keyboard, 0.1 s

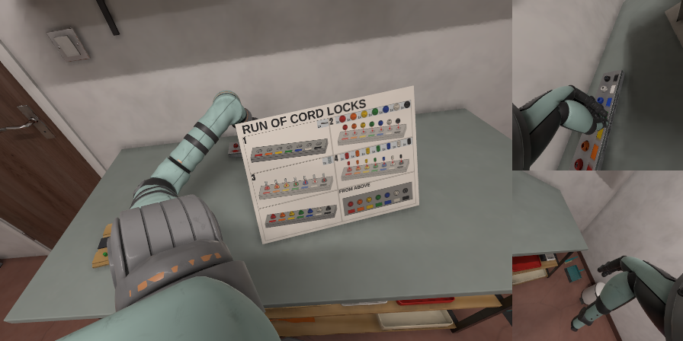R 407 238 -82, 0 100 0, 88 0 47, 81, tips 13 -10 103, 18 89 104, 3 90 105. L -43 445 609, 0 100 -1, -60 0 -80, 0, tips 13 -33 104, 20 -46 105, 5 -45 105. Base. Head 62 39. Camera 516, -9 68 73, 99 13 0

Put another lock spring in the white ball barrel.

L> d18 w14 x1
